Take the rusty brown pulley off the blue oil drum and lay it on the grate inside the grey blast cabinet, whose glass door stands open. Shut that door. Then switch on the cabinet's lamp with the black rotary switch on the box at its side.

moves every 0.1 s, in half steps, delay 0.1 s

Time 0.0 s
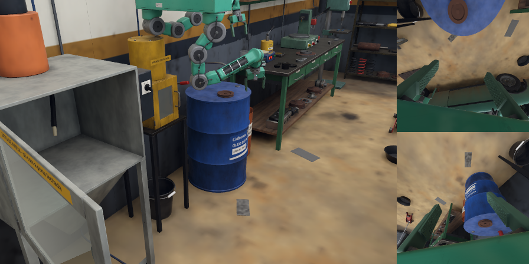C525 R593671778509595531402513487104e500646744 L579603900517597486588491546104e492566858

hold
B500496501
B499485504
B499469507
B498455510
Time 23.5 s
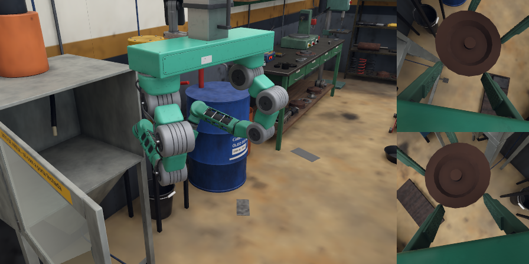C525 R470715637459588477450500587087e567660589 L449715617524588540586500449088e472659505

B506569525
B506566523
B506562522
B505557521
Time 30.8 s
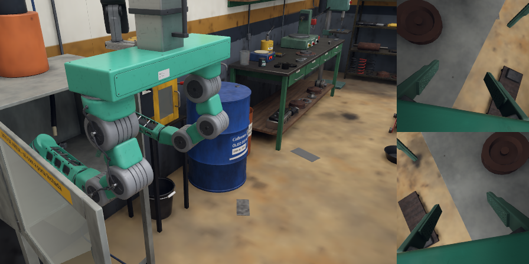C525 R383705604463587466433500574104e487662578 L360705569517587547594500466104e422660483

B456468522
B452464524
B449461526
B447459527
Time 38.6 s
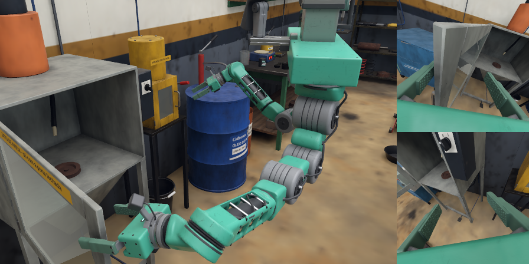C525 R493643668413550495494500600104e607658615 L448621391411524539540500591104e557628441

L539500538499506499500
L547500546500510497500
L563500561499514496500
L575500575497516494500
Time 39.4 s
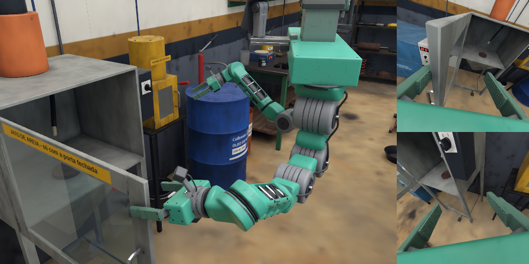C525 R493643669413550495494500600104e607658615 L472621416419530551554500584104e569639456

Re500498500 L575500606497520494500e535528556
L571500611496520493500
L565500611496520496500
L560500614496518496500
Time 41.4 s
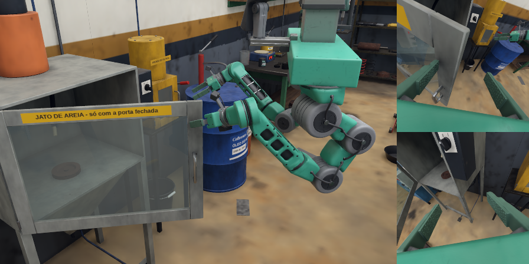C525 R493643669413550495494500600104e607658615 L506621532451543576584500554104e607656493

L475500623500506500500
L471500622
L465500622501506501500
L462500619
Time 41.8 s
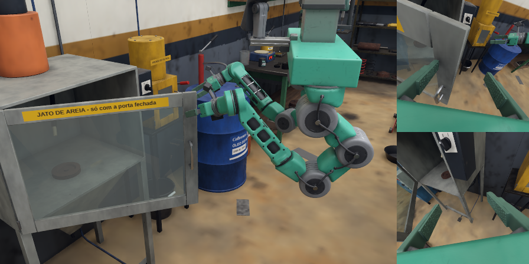C525 R493643668413550495494500600104e607658615 L501621556454543578586500551104e598658489

L456500619
L454500617501502501500
L449500615
L445500614501502501500
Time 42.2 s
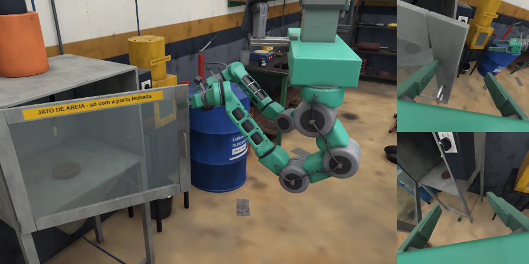C525 R493643668413550495494500600104e608658615 L492621579456543579587500549104e584657494

L441500613503500503500
L436500608
L434500606
L431498603504498501500
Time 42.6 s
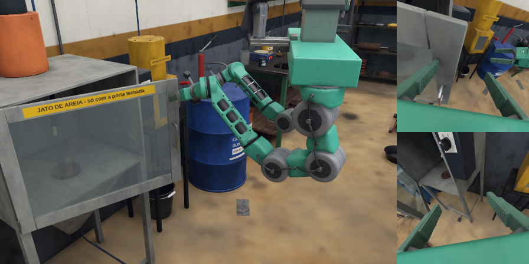C525 R493643669413550495494500600104e607658615 L481621600456542579587500549104e571653505

L425500603
L422500600504498501500
L423498590504498504500
L428500580504496504500
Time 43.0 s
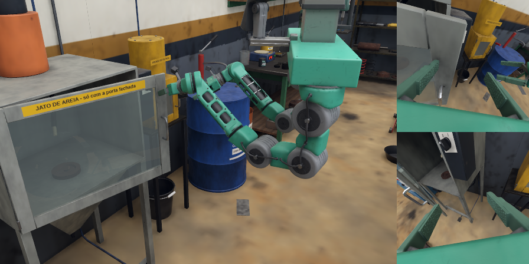C525 R493643669413550495494500600104e608658615 L466621620455540580587500549104e559646517

L433502572503496503500
L439498563503496503500
L446498553
L451500545503496503500
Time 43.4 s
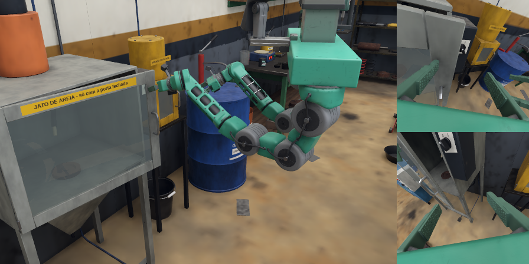C525 R492643669413550495494500600104e608658615 L454621633452537580586500551104e550638526

L457500539
L459500536
L465498530501498501500
L471500524
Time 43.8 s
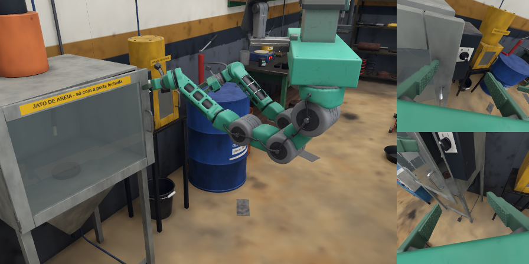C525 R493643669413550495494500600104e608658615 L446621640451536579585500552104e544631532

L476500519501498501500
L478500517501498501500
L479498516
L479500516
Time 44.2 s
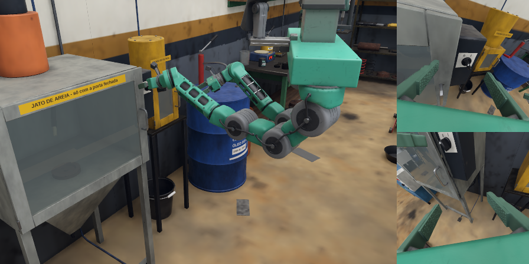C525 R493643669413550495494500600104e607658615 L441621644450535579585501553104e541627535

L480500514500498500500
L483500512
L492500509
L496498504501500501500
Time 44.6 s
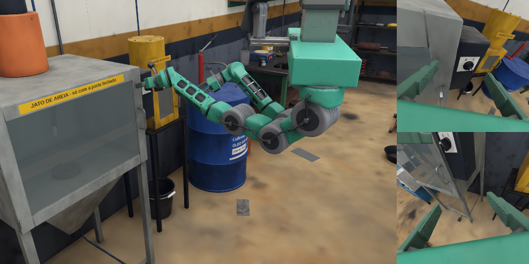C525 R493643669413550495494500600104e607658615 L437621647449535579584500554104e539622537

hold
hold
hold
hold
R487496496504504501460e506490491 L510494484
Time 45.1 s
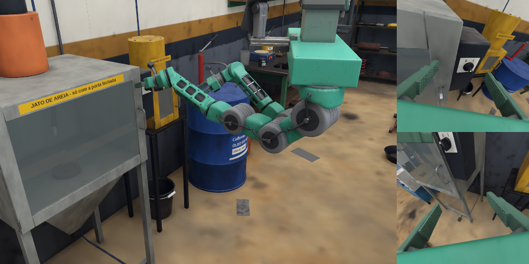C525 R493643669413550495494500600104e607658615 L437621648449534579584501554104e538622537

R474494492509508506460e507494487 L522490466
R456490485516514510460e503504486 L533490437499500499500e515522481
R445492482521518512500 L538502420496500496500
R433480480527520515460e500508492 L538510403494500494500e535560447
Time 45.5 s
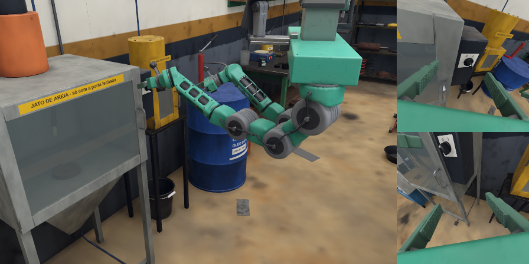C525 R486642667411546504501493600095e608658613 L441619639449535579584500554104e541626533

R429480478527522515460 L533532398490500493500
R428478477527522515460 L528546396489500492500
R428476477529522517460 L525546396487500493500
R428476477529522517468 L525550396486500492500
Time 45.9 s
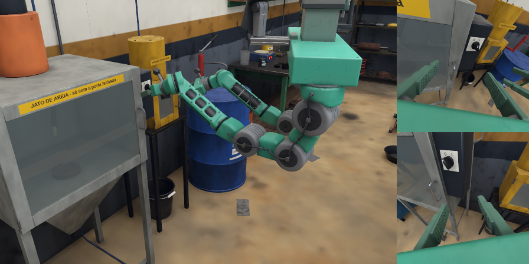C525 R472638662409535524516476596059e606659611 L448625619450542576584500555104e548637523

R429478476529524517500 L527550398487500490500
R429476476529524517500 L524550398487500490500
R430478474530522515500 L524550398489500492500
R430476474529522517500 L523544408489500492500
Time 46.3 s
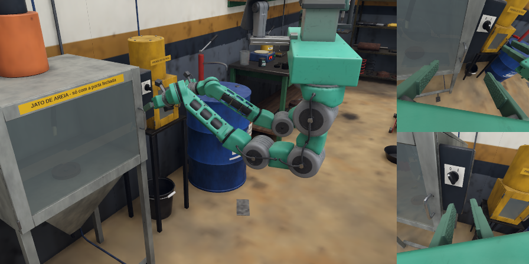C525 R459634658412519543534461585032e600660611 L453634599453551572584500555104e555644513

R432478475527520515500 L519538423490500493500
R433480488521516512500 L512526448493502496500
R436486505516512510500 L507516467
R444492521 L503508486499500499500
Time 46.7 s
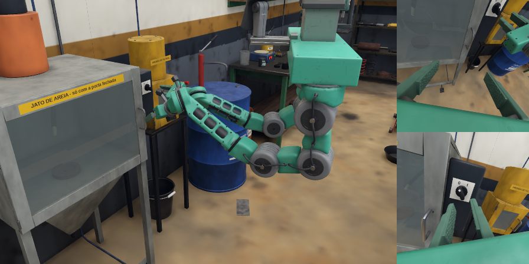C525 R445630654417503556548451573032e588660609 L456641586455556569584500554104e560648506

R451498530 L501502496499500499500
R459498533
R466502526501500499500
R473500519
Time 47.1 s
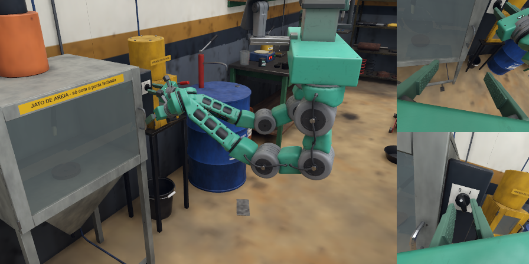C525 R436629660418500557550450571032e578657611 L457642585455557569584500554104e561649505

R480502514
R489498509
hold
hold
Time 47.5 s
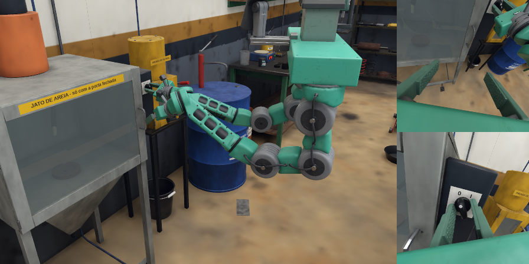C525 R432629662418500557550450571032e574655612 L457642585455557569584500554104e561649505

R501502499500500500477
R500500500
hold
hold
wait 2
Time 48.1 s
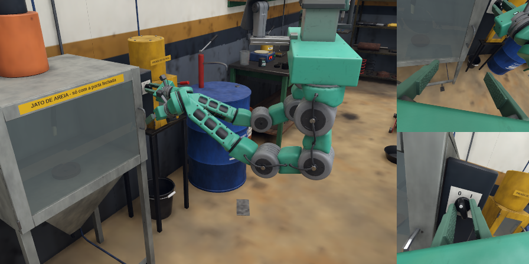C525 R432629662418500557550450571025e574655612 L457642585455557569584500554104e561649505

hold
hold
R500500500497500503500
R500500500483500512497
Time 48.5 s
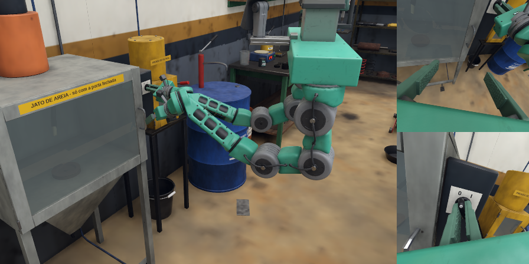C525 R432629662418500557550450571011e574655612 L457642585455557569584500554104e561649505

R500500500466500523500
R500500500451500536500
R500500500440500542500
R500500500436500546500
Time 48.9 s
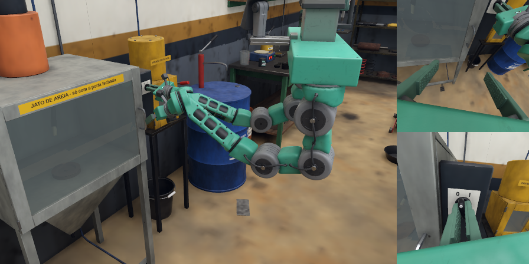C525 R432629662418500557555472579011e574656613 L457642585455557569584500554104e561649505

R500500500437500545500
R500500500443500542500
R500500500447500538500
R500500500457500530500
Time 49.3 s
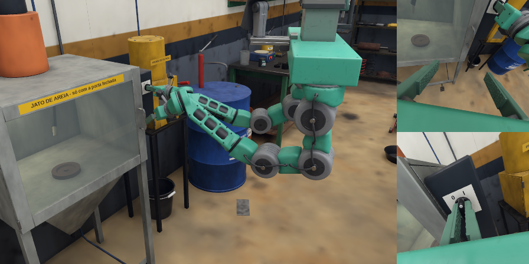C525 R432629662418500557556523580011e573657613 L457642585455557569584500554104e561649505

R499500499469500523515
R499500499482500513500
hold
hold
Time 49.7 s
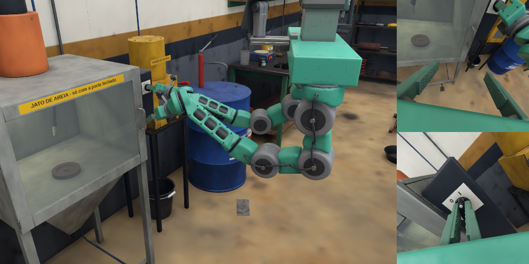C525 R432629662418500557550550571011e573658613 L457642585455557569584500554104e561649505

hold
hold
R504500499
R514500491
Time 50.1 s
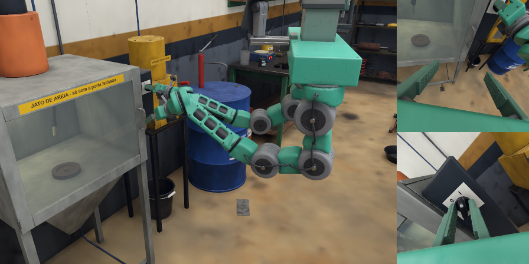C525 R432629662418500557550550571026e573658613 L457642585455557569584500554104e561649505

R528500480500500500540
R545500468500500500540
R559500460500500500540
R567500454500500500540
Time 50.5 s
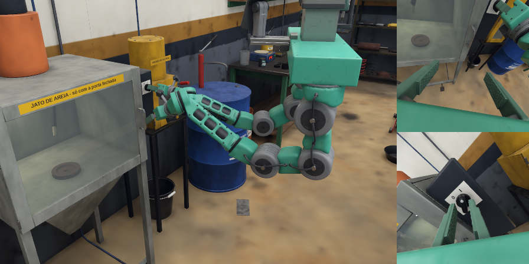C525 R437629659418500557550550571026e578660611 L457641585455557569584500554104e561649505

R567500451500500500540
R567500451500500500540
R564500454500500500540
R553500462500500500540
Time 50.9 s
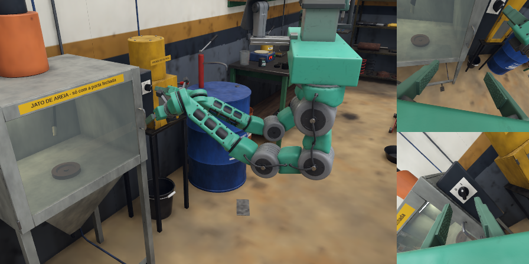C525 R450629649418500557549550571053e590665608 L457642585456557569584500554104e561649505

R539500474500502500540
R520500486500502500533
hold
hold
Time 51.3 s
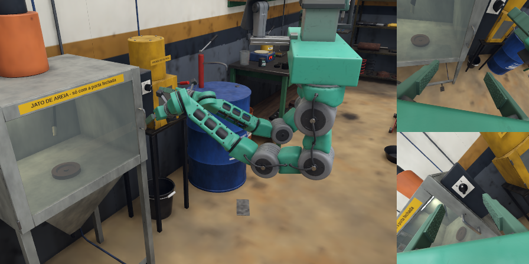C525 R459629643418500557550550571089e597668606 L457642585456557569584500554104e561649505

hold
hold
hold
R501500501
hold
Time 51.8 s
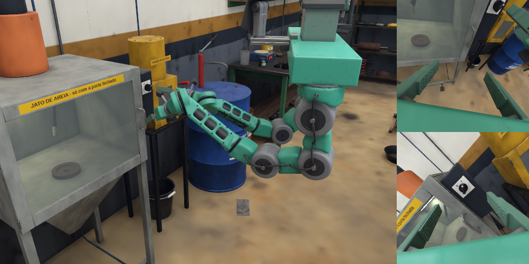C525 R459629643418500558550550571104e597668606 L457642585455557569584500554104e561649505

hold
hold
hold
hold
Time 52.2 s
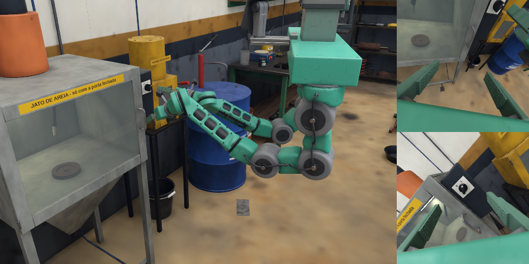C525 R459629643418500558550550571104e597668606 L457642585455557569584500554104e561649505

hold
hold
hold
hold
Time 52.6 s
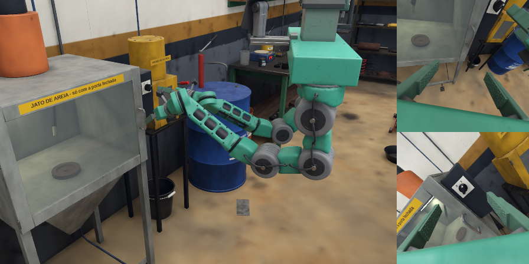C525 R459629643418500558550550571104e597668606 L457642585455557569584500554104e561649505

done
